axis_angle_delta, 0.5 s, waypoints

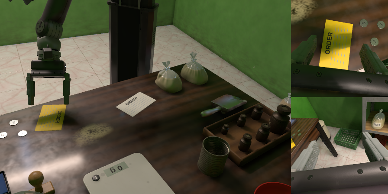R 263 -342 224, 91 -18 -37, -23 -97 -8, 94. L 612 13 53, 56 26 -79, 41 -91 -1, 94. Camera 1174 483 568, -79 -23 -58, -32 95 6

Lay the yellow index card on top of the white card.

right position: 0.0 0.0 0.0; rotation: -0.45 -0.89 0.10 0.2
left position: 1.2 0.3 -1.2; rotation: -0.57 -0.26 0.78 1.5
